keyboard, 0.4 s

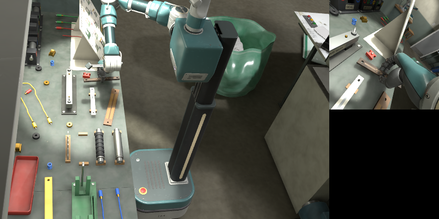R -72 1337 1446, -1 100 4, -28 -4 96, 14, tips 15 32 124, 24 61 125, 6 61 125, -10 43 56, -22 42 51. Base. Camera 1389, 13 72 69, 98 -18 0

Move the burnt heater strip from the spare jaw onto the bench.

> f29 x14
